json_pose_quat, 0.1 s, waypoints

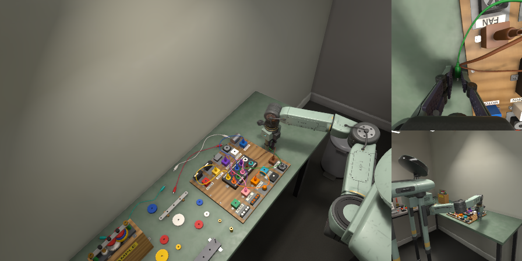R 680 -271 23, 0 0 -100, 17 98 0, 18. Base. Camera 267 515 1129, 53 -42 -73, -72 -68 -14
{"arm": {"position": [0.680, -0.271, 0.023], "rotation": [0.001, 0.087, 0.996, 0.001], "gripper": 0.018}, "base": [0.000, 0.000, 0.000]}

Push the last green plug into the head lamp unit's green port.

{"arm": {"position": [0.680, -0.270, 0.020], "rotation": [0.003, 0.087, 0.996, 0.000]}}
